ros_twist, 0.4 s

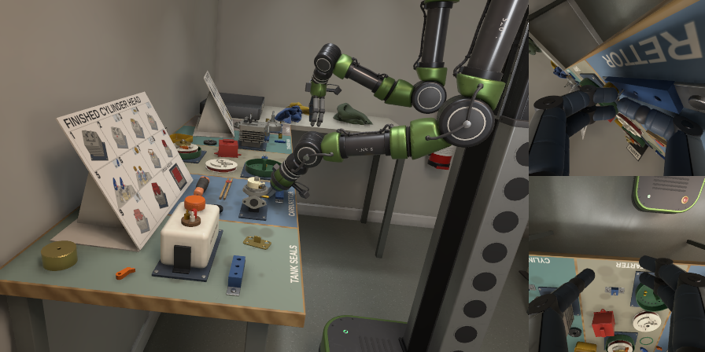R 369 -347 178, 0 0 -100, -17 98 0, 55, tips 0 -36 146, 12 35 147, -12 36 147. L 473 -36 23, 11 -83 -55, 63 48 -61, 0, tips 0 9 129, 12 -8 130, -12 -8 130. Base. Camera 480 1009 426, 4 -94 -34, -99 -7 9

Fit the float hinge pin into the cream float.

right_twist: {linear: {x: 0.000, y: 0.000, z: 0.000}, angular: {x: 0.00, y: 0.00, z: 0.00}}
right_gripper: {position: 0.056}
right_thumb: {thumb_x: 0.000, thumb_y: 0.000, thumb_z: 0.000}
right_index: {index_x: 0.000, index_y: 0.000, index_z: 0.000}
right_middle: {middle_x: 0.000, middle_y: 0.000, middle_z: 0.000}
left_twist: {linear: {x: 0.001, y: -0.010, z: 0.001}, angular: {x: 0.00, y: 0.00, z: 0.00}}
left_gripper: {position: 0.006}
left_thumb: {thumb_x: 0.000, thumb_y: 0.000, thumb_z: 0.000}
left_index: {index_x: 0.000, index_y: 0.000, index_z: 0.000}
left_middle: {middle_x: 0.000, middle_y: 0.000, middle_z: 0.000}
cmd_vel: {linear: {x: 0.000, y: 0.000}, angular: {z: 0.000}}
